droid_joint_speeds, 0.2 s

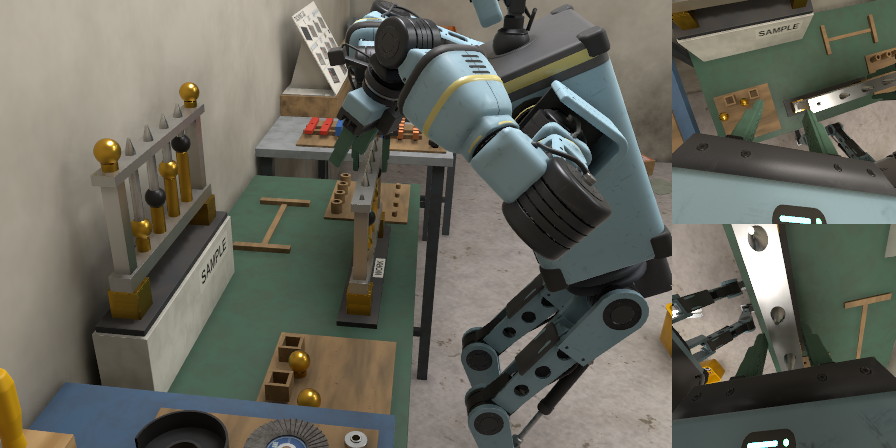R joints 137 3 -94 100 109 -84 4, 377 66 249, 0 -1 -100, 100 2 0, 48. L joints 150 86 -85 128 -70 90 -161, 385 346 375, 41 -26 -87, -47 -88 3, 56. Torso joints 406. Base. Camera 264 1311 718, 13 -89 -44, -99 -15 0

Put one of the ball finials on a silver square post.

[0.09, 0.04, 0.11, -0.03, 0.11, -0.11, 0.04, 0.57, -0.22, 0.07, -0.12, 0.10, -0.32, -0.07, 0.59, 0.49, 0.000, 0.000, 0.000, 0.00]
